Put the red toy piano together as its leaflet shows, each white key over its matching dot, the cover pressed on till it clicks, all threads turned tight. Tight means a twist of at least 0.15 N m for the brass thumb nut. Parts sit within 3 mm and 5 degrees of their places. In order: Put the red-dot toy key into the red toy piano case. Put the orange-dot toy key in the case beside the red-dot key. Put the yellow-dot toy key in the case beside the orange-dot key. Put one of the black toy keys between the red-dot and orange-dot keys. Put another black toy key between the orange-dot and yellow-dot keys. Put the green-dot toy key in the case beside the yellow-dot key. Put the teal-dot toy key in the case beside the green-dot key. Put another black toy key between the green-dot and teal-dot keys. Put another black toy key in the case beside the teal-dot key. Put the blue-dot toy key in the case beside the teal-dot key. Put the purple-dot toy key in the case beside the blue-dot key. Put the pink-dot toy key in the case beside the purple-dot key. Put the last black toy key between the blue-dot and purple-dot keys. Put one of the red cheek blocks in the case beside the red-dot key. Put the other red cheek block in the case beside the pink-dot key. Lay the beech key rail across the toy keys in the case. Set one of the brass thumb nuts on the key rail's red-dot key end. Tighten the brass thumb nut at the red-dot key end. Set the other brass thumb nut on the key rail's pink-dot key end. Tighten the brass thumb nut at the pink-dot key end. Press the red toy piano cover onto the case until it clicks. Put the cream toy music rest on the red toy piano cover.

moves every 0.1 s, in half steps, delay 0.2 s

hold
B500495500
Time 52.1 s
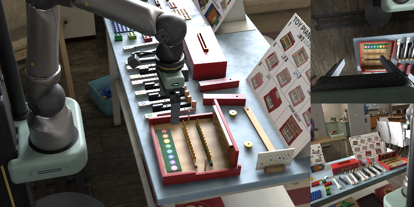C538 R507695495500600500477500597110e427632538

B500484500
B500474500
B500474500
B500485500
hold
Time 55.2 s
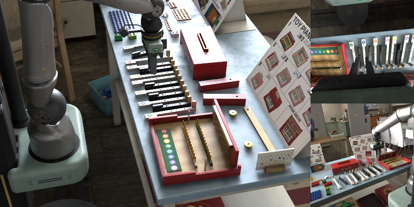C538 R494726585500600499477501597018e424631541

R486532601
R484530601e573518523
R484530601
R486532599
R486532601
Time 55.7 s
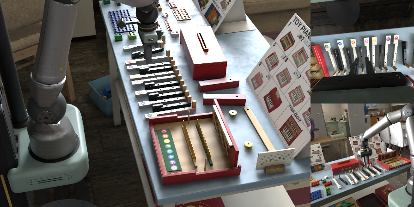C538 R490735613500600499477501597018e444635547

R486532601
R486532599
R486534593
R488536582
R492532556
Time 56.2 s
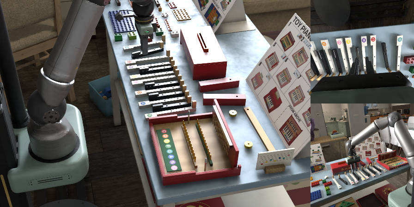C538 R486743638500600499477501597018e457643560

R497526528
R500514508
R500504502
hold
hold
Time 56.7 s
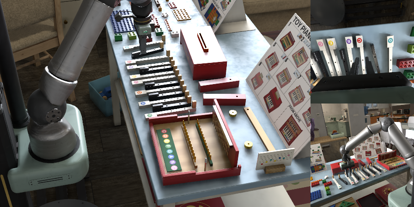C538 R484749649500600500477500597018e462650571

hold
R502512500500498500500
R502526500
R502540500
R502544500502498500500
R502536500e516514507
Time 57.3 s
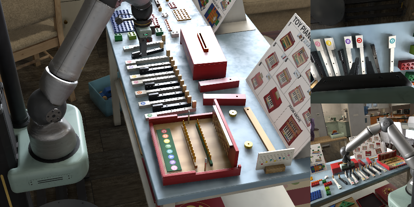C538 R485753649500600500476500597018e463651572

R500524500e512510505
Re504504502
R500502500
hold
hold
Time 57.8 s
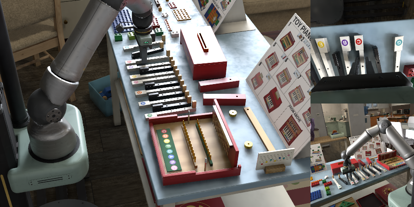C538 R485760649500600501476499597018e466654574

R500500500500500500482
hold
hold
hold
R500490500
R500472500
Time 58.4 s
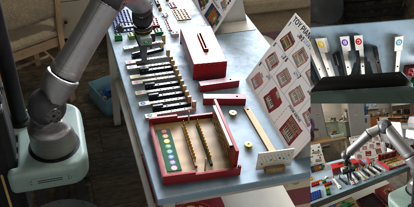C538 R485760649500600501476499597011e466654574

R504448490
R509426472
R514430447500502500500
R521456423
R526478409
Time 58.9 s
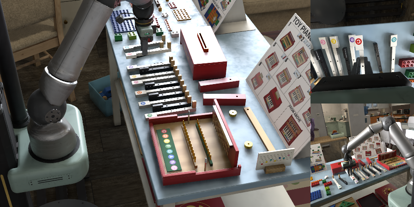C538 R487746642500600501476499597011e460647565

R528490405498502500500
R528494403e474476445
R528494401e472478447
R528494401500502500500e468478453
R528494403
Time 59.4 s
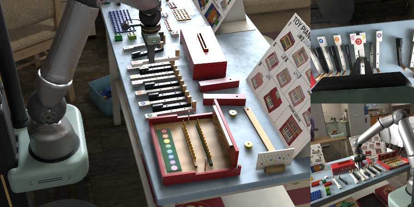C538 R495742616500600501477500597011e452639549

R528494403498502500500
R528494403
R528494403500502500500
R528496403
R528494403498502500500
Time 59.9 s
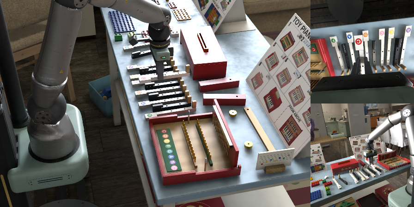C538 R503741589501600501479499598011e443634540

R528494403
R526494403500502500500
R528496401
R526498405498502500500
R526502413
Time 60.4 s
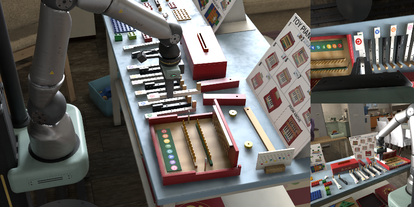C538 R510739561500600501481499598011e438633535

R519508433498502500500
R512516460
R505514482
R502508494500500500500
hold
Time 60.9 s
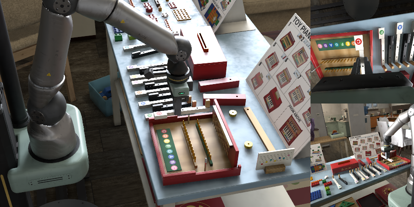C538 R515742546500600500482500598011e440633531

hold
hold
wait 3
R502516500
R504530500
R502532500
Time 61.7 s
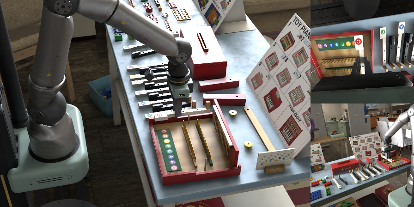C538 R515743546500600500482500598011e442634531

R500524500
R500524500
R500526500
R500524500
R500518500
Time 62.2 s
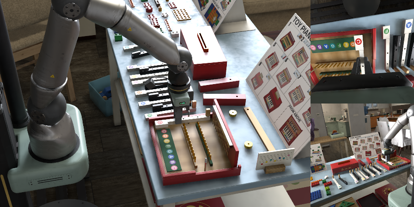C538 R515751546500600500482500598011e446635530

hold
R500502500
hold
hold
R500500500500500500510
R500500500500500500507
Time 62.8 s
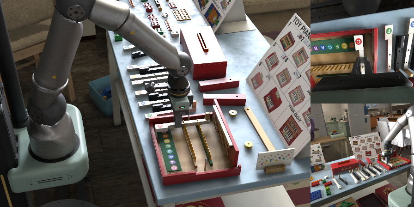C538 R515754546500600500482500598011e448636530

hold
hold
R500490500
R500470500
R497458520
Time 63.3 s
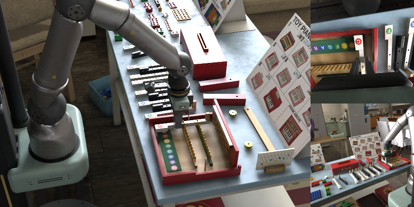C538 R515753546500600500482500598018e448636530

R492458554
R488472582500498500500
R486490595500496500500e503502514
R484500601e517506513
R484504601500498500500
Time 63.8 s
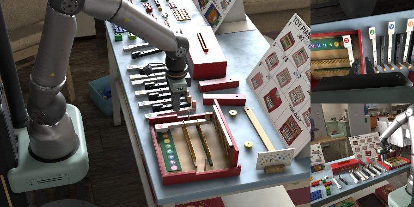C538 R513745562500600500480500598018e444634534

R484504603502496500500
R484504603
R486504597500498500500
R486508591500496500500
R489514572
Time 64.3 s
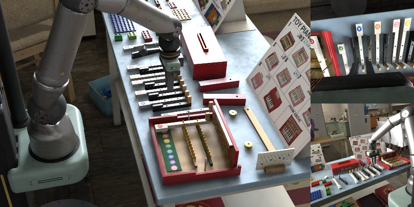C538 R508746590500600500478500598018e451637541

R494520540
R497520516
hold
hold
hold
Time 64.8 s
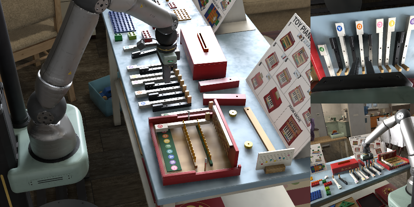C538 R507750601500600500477500597018e456640545

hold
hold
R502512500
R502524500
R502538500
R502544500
